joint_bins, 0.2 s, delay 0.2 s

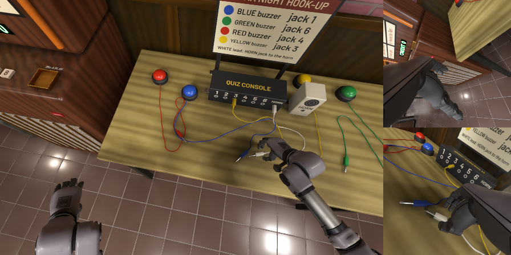R joints -29 33 117 23 -47 25, 352 -372 45, 2 16 -99, 100 -8 0, 36, tips 15 21 124, 23 72 125, 5 72 125, -11 40 66, -27 38 59. L joints -28 15 133 -11 -67 1, 330 378 132, 4 40 -92, -100 7 -2, 96, tips 15 12 123, 26 -105 124, 5 -106 125, -16 -106 122, -40 -102 103. Torso joints 617. Base. Camera 217 -14 819, 39 -9 -92, -24 -97 0

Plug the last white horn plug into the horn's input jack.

129 128 128 128 128 128 95 128 128 128 128 128 128 128 128 128 128 128 128 128 128 128 128 128 128 128 128 128 255 128 128 128 128 128 128 128 128 128 128 128 128 128 128 128 128 128 128 128
